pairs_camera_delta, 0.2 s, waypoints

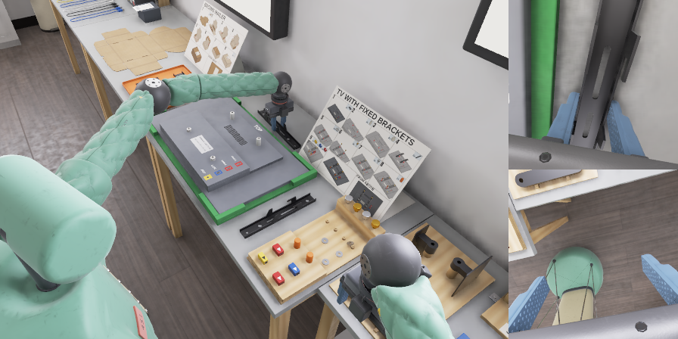R 210 293 747, 0 72 69, 54 58 -61, 110. L 101 -182 1647, 0 72 69, 87 -33 35, 34. Camera 1019, 0 -72 -69

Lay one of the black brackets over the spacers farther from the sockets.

R: position x=+0 y=+0 z=+0 rotation rx=+0.1 ry=+0.0 rz=+0.0 | L: position x=-1 y=-25 z=-23 rotation rx=+0.1 ry=+0.1 rz=-0.1 grip=-12
